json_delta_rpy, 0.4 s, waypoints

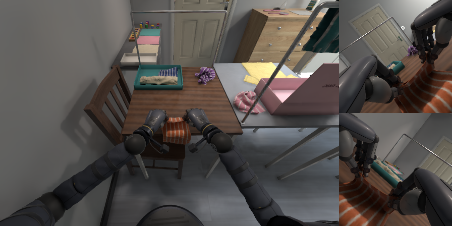R 536 -115 846, 61 25 -76, 70 29 65, 0, tips 15 38 126, 23 51 126, 4 52 127, -13 47 122, -27 49 109. L 540 -16 845, 57 -32 -76, -66 37 -65, 0, tips 16 -38 125, 23 -50 126, 4 -49 126, -13 -46 121, -28 -49 109. Base. Head -4 48. Camera 129 -6 1347, 67 -5 -74, -7 -100 0

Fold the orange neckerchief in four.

{"right": {"position": {"x": 24.6, "y": -1.8, "z": -0.2}, "rotation": {"roll": -1.0, "pitch": 3.1, "yaw": 0.5}, "thumb": {"thumb_x": 1.3, "thumb_y": 19.0, "thumb_z": -6.6}, "index": {"index_x": -2.3, "index_y": -11.3, "index_z": -4.5}, "middle": {"middle_x": 0.4, "middle_y": -5.5, "middle_z": -2.6}, "little": {"little_x": -0.1, "little_y": -0.1, "little_z": 0.0}}, "left": {"position": {"x": 24.6, "y": -1.4, "z": 0.3}, "rotation": {"roll": 1.5, "pitch": 2.7, "yaw": -0.5}, "thumb": {"thumb_x": 1.5, "thumb_y": -18.3, "thumb_z": -6.5}, "index": {"index_x": -2.1, "index_y": 9.7, "index_z": -3.8}, "middle": {"middle_x": 0.0, "middle_y": 3.6, "middle_z": -2.0}, "little": {"little_x": -0.1, "little_y": 0.1, "little_z": 0.0}}, "base": {"forward": 0.1, "left": 0.0, "turn_left": 0.0}}
